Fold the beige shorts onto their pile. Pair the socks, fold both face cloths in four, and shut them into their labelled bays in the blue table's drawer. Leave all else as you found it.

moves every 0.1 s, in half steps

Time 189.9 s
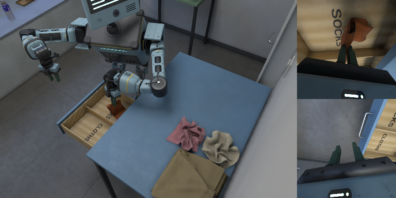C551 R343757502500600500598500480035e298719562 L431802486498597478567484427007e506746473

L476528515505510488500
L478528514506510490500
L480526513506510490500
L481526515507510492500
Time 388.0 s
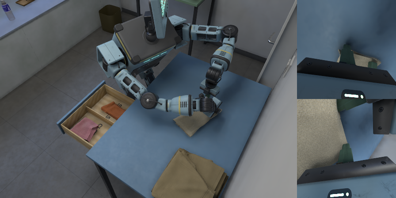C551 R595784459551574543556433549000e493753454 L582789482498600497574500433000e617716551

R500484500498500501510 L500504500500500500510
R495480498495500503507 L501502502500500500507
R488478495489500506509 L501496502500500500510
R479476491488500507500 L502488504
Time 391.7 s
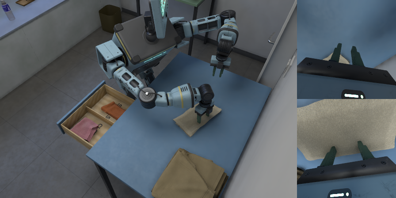C551 R570785442507599491577500564065e490739447 L597761507497600492597500474030e621710586

R500500500500500500497
R500500500500502500496
hold
R500500500500500500503
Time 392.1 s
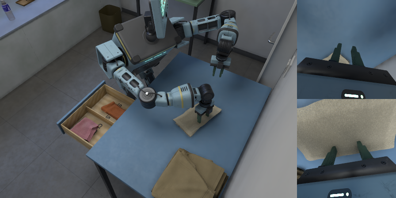C551 R570785442507599491578500563063e490739447 L597761507497600492597500474030e621710586

hold
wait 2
R499504498
R500506500
R500508500
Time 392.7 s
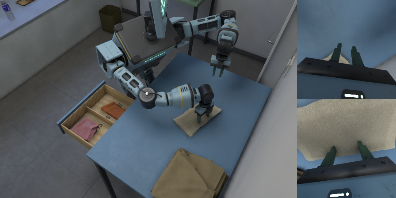C551 R570786442507599491578500563064e490739447 L597761507497600492597500474030e621710586

R500508500
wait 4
R500506500
hold
hold
R500506500501500502494
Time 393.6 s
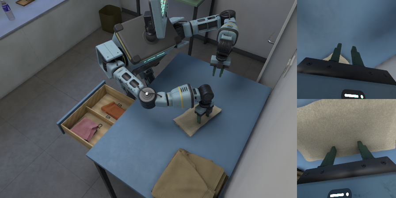C551 R570786442507599491578500563064e490739447 L597761507498600492597500474030e621710586

hold
hold
hold
R500508500500500500493
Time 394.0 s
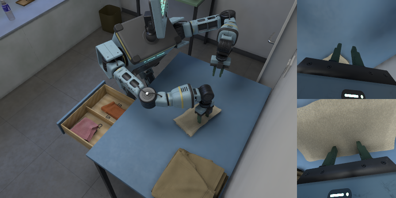C551 R570786442507599492578500563053e490739447 L597761507498600492597500474030e621710586

hold
R499506498
hold
R499506498500500500493
hold
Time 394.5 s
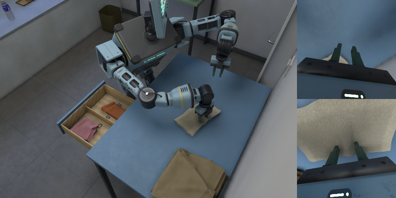C551 R570786442507599491578500563046e490739447 L597761507497600492597500474030e621710586

hold
hold
R500508500500500500493
hold
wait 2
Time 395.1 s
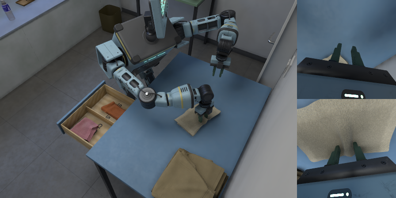C551 R570786442507599491578500563039e490739447 L597761507498600492597500474030e621710586

R500506500501500502493
hold
hold
hold
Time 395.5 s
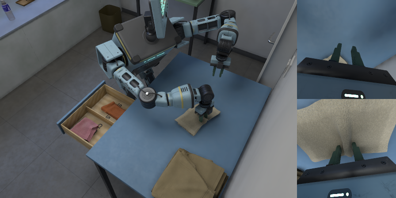C551 R570786442507599492578500563033e490739447 L597761507498600492597500474030e621710586

R499508498500500500493
hold
hold
hold
R500506500500500500492
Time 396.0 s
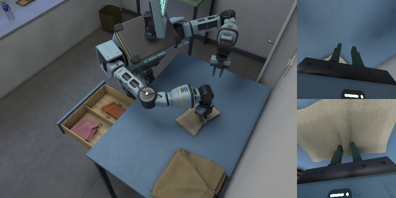C551 R570786442507599492577500563021e490739447 L597761507498600492597500474030e621710586

hold
R499508498500500500492
hold
R499506498499500503492
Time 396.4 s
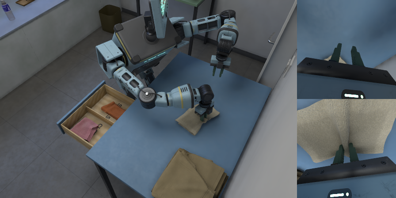C551 R571786443507599492577499563014e490739447 L597761508498600492597500474030e621710586

hold
R498508496500500500493
R498508496500500500493
R498508496500500500494
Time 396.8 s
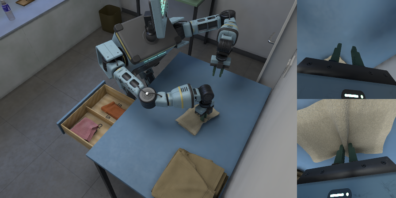C551 R571786443507599492577500564012e490739447 L597761508498600492597500474030e621710586

R498506496500500500494
R498506496500502500494
hold
R499508498499500503500
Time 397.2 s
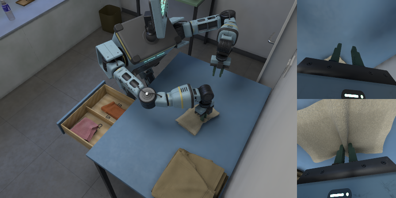C551 R571786443507599492578499563012e490739447 L597761507497600492597500474030e621710586

hold
hold
R500500500500500500500
R499496498
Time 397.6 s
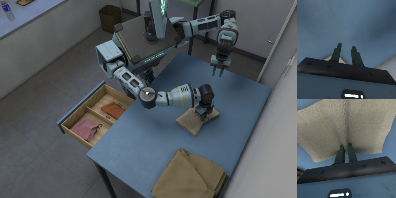C551 R571786443507599492577500563011e490739447 L597761507497600492597500474030e621710586

R498492496
R498482496
R497470499
R498462501
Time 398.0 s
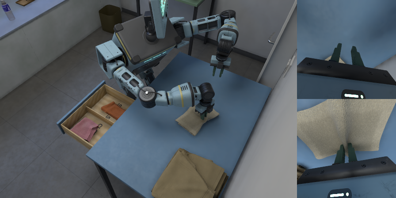C551 R570782442507599492577500563011e490737447 L597761507497600492597500474030e621710586

R500458500
R500456500
R500454500
R497452499500502500500
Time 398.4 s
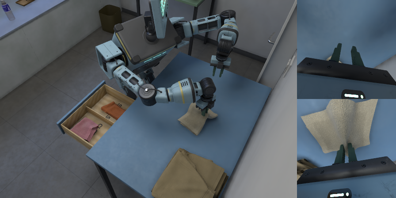C551 R570772442507599492577500563011e491732447 L597761507497600492597500474030e621710586

R495450498499504498500
R492446498499506498500
R487442498499506498500
R485444497499506498500
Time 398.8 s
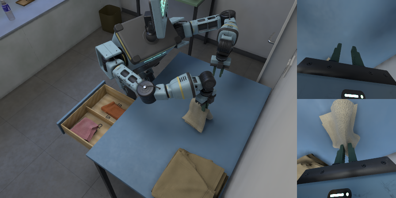C551 R568760442508599491580499560011e489726446 L597761507497600492597500474030e621710586

R481450494497506499500
R477462495498508496500e477472483
R474472494498510496500e471474479
R467480493498512496500e464476476
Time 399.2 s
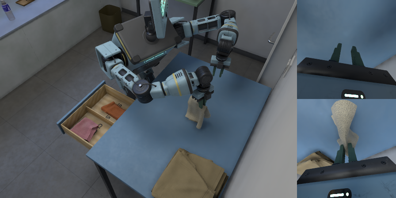C551 R563752441510599488584498555011e485720442 L597761507497600492597500474030e621710586

R460482490499514498500e454476475
R451482485500514496500
R444486485500514496500
R434492483500514496500e434488465 L500502500
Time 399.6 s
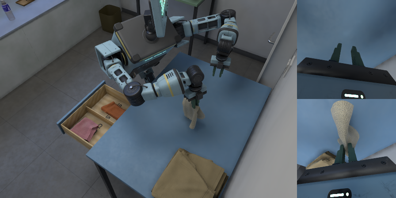C551 R552749438512598486589496546011e474717436 L597761507497600492597500474030e621710586

R430488481500514496500e427478469 Le500506500
R429490482501514497500e428488473
R434494483499512498500
R446496484499510498500
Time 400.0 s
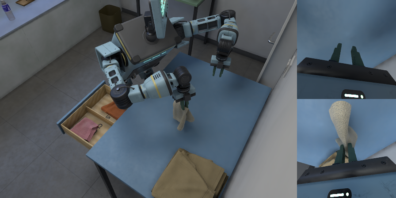C551 R537747434513598484593494537011e459714430 L597760507498600492597500474030e621710586

R458500489499508498500
R477500495
hold
hold
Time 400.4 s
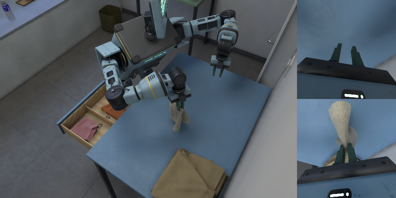C551 R533747433513598483593493535011e453715428 L597761507497600492597500474030e621710586

R500500500
hold
hold
hold
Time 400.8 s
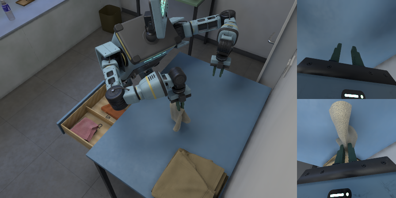C551 R533747433513598483593493535011e453715428 L597761507497600492597500474030e621710586

hold
hold
hold
hold
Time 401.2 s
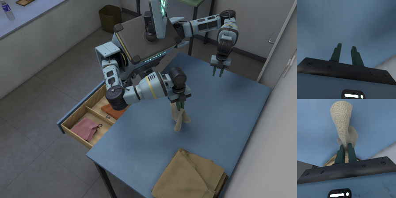C551 R533747433513598483593493535011e453715428 L597761507497600492597500474030e621710586

hold
hold
hold
hold
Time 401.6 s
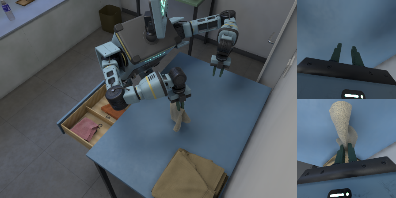C551 R533747433513598483593493535011e453715428 L597761507497600492597500474030e621710586

hold
hold
hold
hold
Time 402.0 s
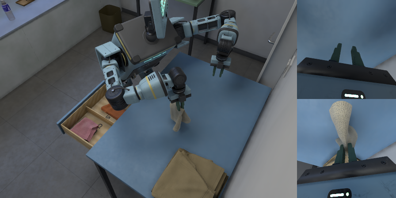C551 R533747433513598483593493535011e453715428 L597761507497600492597500474030e621710586

hold
hold
hold
hold
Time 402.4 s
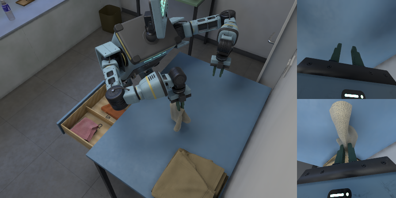C551 R533747433513598483593493535011e453715428 L597761507497600492597500474030e621710586

L497500495495502503503
L493498490489506506510
L490496485484510509500
L488496482481512510508
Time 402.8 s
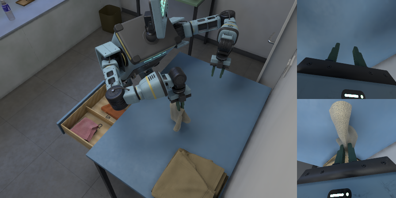C551 R533747433513598483593493535011e453715428 L595760505492598483595502469047e621712588

L486498478477514512500
L482496476475516513508
L482496476474516514500
L482496476474516514508
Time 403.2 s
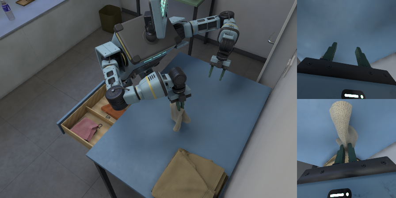C551 R533747433513598483593493535011e453715428 L592759500479592468590505457063e621715592

L484496475474516514500
L483496473474516514508
L483496473474516514500
L482496476474516514508
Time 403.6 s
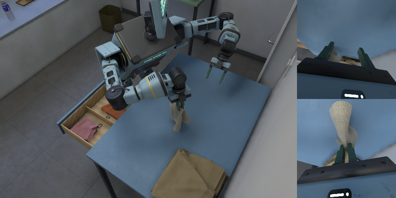C551 R533747433513598483593493535011e453715428 L588759495467583455585505447073e621719595

L482496476474516514500
L482496476474516514506
L485496476475516513500
L489496479478514510504
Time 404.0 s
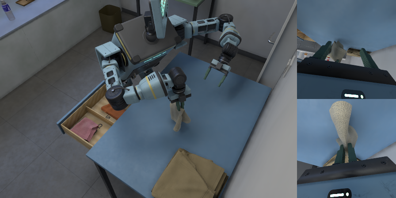C551 R533747433513598483593493535011e453715428 L584758489452568445576502436091e621723596

L489496483483510507500
L491498487488506507500
L496500493494504506500
L499500498e500494500
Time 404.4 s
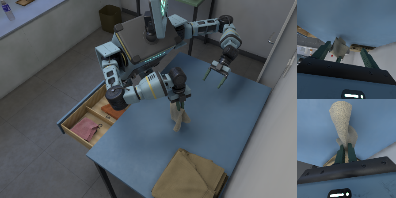C551 R533747433513598483593493535011e453715428 L583757487446562442573501432091e621725595

hold
hold
L500504500500500500500
hold
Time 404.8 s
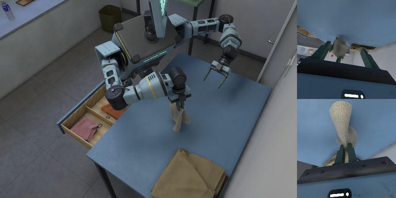C551 R533747433513598483593493535011e453715428 L583757487446561442573500432091e621724595

hold
hold
hold
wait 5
R485500497502504499500
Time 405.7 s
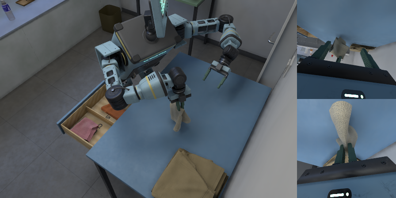C551 R533747433513598483593493535011e453715428 L583757487446561442573500432091e621724595

R465500494501508497500
R445498491501512497500
R434498488501514497500
R424498486500516496500
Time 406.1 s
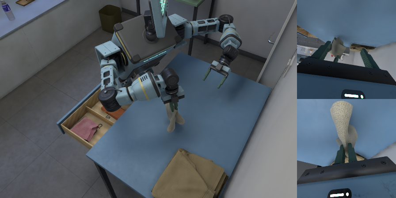C551 R522747431514597483596491528010e443716427 L583757487446561442573500432091e621724595

R415498487500516496500
R413498486500518496500
R414498488501518497500
R415498489501518497500
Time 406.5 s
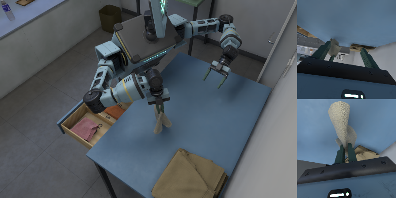C551 R504746428515597480598488515010e424718427 L583757487446561442573500432091e621724595

R417498490500518496500
R418498492500518496500
R418500492500518496500
R418500492500518496500
